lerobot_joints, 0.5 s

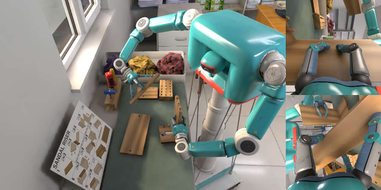R joints 48 63 -78 77 -32 75 -79, 366 -270 210, -38 80 -46, -43 -59 -68, 63, tips 0 -38 122, 95 0 109, 0 39 123, -93 0 111. L joints 21 15 -43 65 -61 79 -64, 286 -8 153, -43 -90 -1, 63 -31 71, 19, tips 0 18 122, 19 0 122, 0 -14 122, -13 0 122. Torso joints 632. Base. Camera 755 663 1090, -27 -68 -68, -90 43 -7
{"right_j1.pos": 48.1, "right_j2.pos": 62.7, "right_j3.pos": -77.9, "right_j4.pos": 77.2, "right_j5.pos": -31.7, "right_j6.pos": 75.0, "right_j7.pos": -79.3, "right_grip.pos": 50, "right_thumb_x.pos": 0.0, "right_thumb_y.pos": -37.5, "right_thumb_z.pos": 122.2, "right_index_x.pos": 94.8, "right_index_y.pos": 0.0, "right_index_z.pos": 109.4, "right_middle_x.pos": 0.0, "right_middle_y.pos": 38.8, "right_middle_z.pos": 122.5, "right_ring_x.pos": -93.2, "right_ring_y.pos": 0.0, "right_ring_z.pos": 111.1, "left_j1.pos": 20.8, "left_j2.pos": 14.8, "left_j3.pos": -43.2, "left_j4.pos": 65.2, "left_j5.pos": -60.5, "left_j6.pos": 78.6, "left_j7.pos": -64.2, "left_grip.pos": 15, "left_thumb_x.pos": 0.0, "left_thumb_y.pos": 18.4, "left_thumb_z.pos": 121.6, "left_index_x.pos": 19.5, "left_index_y.pos": 0.0, "left_index_z.pos": 122.4, "left_middle_x.pos": 0.0, "left_middle_y.pos": -13.7, "left_middle_z.pos": 122.1, "left_ring_x.pos": -13.5, "left_ring_y.pos": 0.0, "left_ring_z.pos": 121.9, "t1.pos": 632.4, "forward.pos": 0.0, "left.pos": 0.0, "turn_left.pos": 0.0}

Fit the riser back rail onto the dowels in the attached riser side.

{"right_j1.pos": 38.9, "right_j2.pos": 62.6, "right_j3.pos": -74.9, "right_j4.pos": 90.6, "right_j5.pos": -12.3, "right_j6.pos": 56.5, "right_j7.pos": -65.8, "right_grip.pos": 38, "right_thumb_x.pos": 0.0, "right_thumb_y.pos": -3.7, "right_thumb_z.pos": 107.2, "right_index_x.pos": 90.1, "right_index_y.pos": 0.0, "right_index_z.pos": 113.1, "right_middle_x.pos": 0.0, "right_middle_y.pos": -7.4, "right_middle_z.pos": 98.4, "right_ring_x.pos": -88.8, "right_ring_y.pos": 0.0, "right_ring_z.pos": 114.2, "left_j1.pos": 20.8, "left_j2.pos": 14.8, "left_j3.pos": -43.4, "left_j4.pos": 65.1, "left_j5.pos": -60.9, "left_j6.pos": 78.3, "left_j7.pos": -64.0, "left_grip.pos": 3, "left_thumb_x.pos": 2.0, "left_thumb_y.pos": -7.5, "left_thumb_z.pos": 104.6, "left_index_x.pos": -22.5, "left_index_y.pos": -2.0, "left_index_z.pos": 79.4, "left_middle_x.pos": 6.0, "left_middle_y.pos": 25.4, "left_middle_z.pos": 87.0, "left_ring_x.pos": 21.5, "left_ring_y.pos": -3.0, "left_ring_z.pos": 88.9, "t1.pos": 632.0, "forward.pos": 0.0, "left.pos": 0.0, "turn_left.pos": 0.0}
